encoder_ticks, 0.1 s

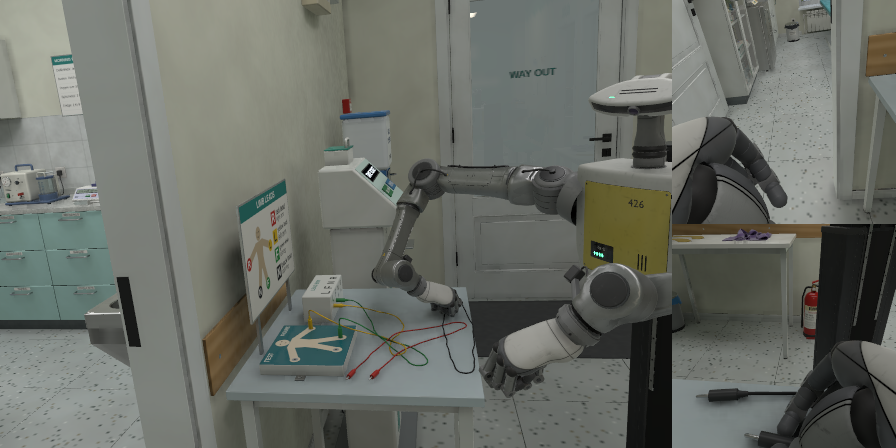R joints 67 81 -111 98 -65 86 71, 296 -462 4, -39 -42 -82, -74 67 0, 0, tips 18 40 122, 19 63 124, 7 47 80, -11 44 71. L joints 82 83 -93 127 63 -29 74, 601 206 185, -9 -42 -90, -97 22 0, 10, tips 17 -32 123, 18 -70 124, 7 -47 80, -11 -43 71. Torso joints 657. Base. Camera 1110 830 652, -34 -91 -23, -93 37 -8
2810,2971,790,3158,1309,3022,2851,0,18,40,122,19,63,124,7,47,80,-11,44,71,2980,2987,994,3494,2770,1718,2895,10,17,-32,123,18,-70,124,7,-47,80,-11,-43,71,657,0,0,2048

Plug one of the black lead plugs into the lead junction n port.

2812,2973,790,3160,1309,3023,2852,0,21,64,110,24,40,109,7,47,76,-11,44,68,2980,2988,995,3494,2770,1718,2895,10,17,-32,123,18,-69,124,7,-47,80,-11,-44,70,657,0,0,2048
